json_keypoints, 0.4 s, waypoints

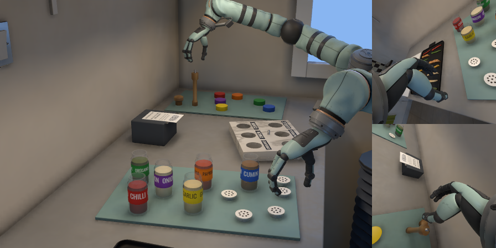R 548 -601 207, 0 0 -100, 99 13 0, 40, tips 12 13 104, 20 65 106, 5 66 105. L 696 238 138, 0 0 -100, -100 0 0, 55, tips 12 -5 104, 20 -73 106, 5 -73 105. Base. Camera 1140 851 530, -33 -88 -35, -93 36 -1
{"right": {"points": [547.9, -601.4, 327.2, 518.5, -605.1, 207.1, 577.8, -597.3, 207.3], "thumb": [12.3, 13.2, 104.2], "index": [19.7, 65.3, 105.7], "middle": [5.2, 65.7, 104.9]}, "left": {"points": [696.1, 238.6, 258.2, 658.8, 238.5, 138.0, 734.2, 238.5, 138.3], "thumb": [12.5, -5.3, 104.4], "index": [19.8, -73.2, 105.5], "middle": [5.4, -73.4, 105.1]}, "base": [0.0, 0.0, 0.000]}

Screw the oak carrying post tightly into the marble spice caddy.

{"right": {"points": [531.6, -658.3, 299.4, 502.1, -662.2, 179.3, 561.6, -654.3, 179.5], "thumb": [12.3, 12.9, 104.2], "index": [19.6, 65.3, 105.7], "middle": [5.2, 65.9, 104.9]}, "left": {"points": [696.7, 239.5, 257.4, 659.5, 239.2, 137.3, 734.5, 239.2, 137.5], "thumb": [12.3, -5.3, 104.0], "index": [19.7, -72.6, 105.1], "middle": [5.4, -73.6, 105.1]}, "base": [-0.1, 0.0, 0.000]}
